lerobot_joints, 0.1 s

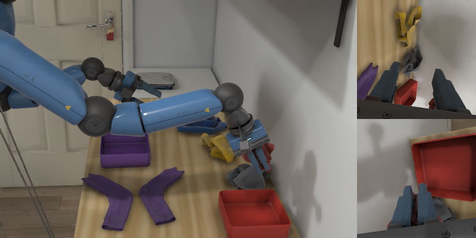R joints -1 44 60 -1 -76 -89, 781 -202 979, 47 0 -88, -88 -1 -47, 11. L joints -3 -15 130 0 -55 -95, 520 194 1000, 87 -4 -50, 49 -11 86, 54. Torso joints 707. Base. Camera 425 -1180 1590, 12 90 -43, 99 -12 3
{"right_j1.pos": -1.1, "right_j2.pos": 44.0, "right_j3.pos": 59.9, "right_j4.pos": -0.5, "right_j5.pos": -75.7, "right_j6.pos": -89.2, "right_grip.pos": 12, "left_j1.pos": -3.0, "left_j2.pos": -14.7, "left_j3.pos": 129.8, "left_j4.pos": -0.1, "left_j5.pos": -54.8, "left_j6.pos": -95.0, "left_grip.pos": 58, "t1.pos": 706.9, "forward.pos": 0.0, "left.pos": 0.0, "turn_left.pos": 0.0}

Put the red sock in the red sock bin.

{"right_j1.pos": -1.2, "right_j2.pos": 44.0, "right_j3.pos": 59.9, "right_j4.pos": -0.6, "right_j5.pos": -75.6, "right_j6.pos": -89.0, "right_grip.pos": 8, "left_j1.pos": -2.8, "left_j2.pos": -14.7, "left_j3.pos": 129.7, "left_j4.pos": 0.1, "left_j5.pos": -54.8, "left_j6.pos": -95.2, "left_grip.pos": 58, "t1.pos": 707.0, "forward.pos": 0.0, "left.pos": -0.1, "turn_left.pos": 0.0}
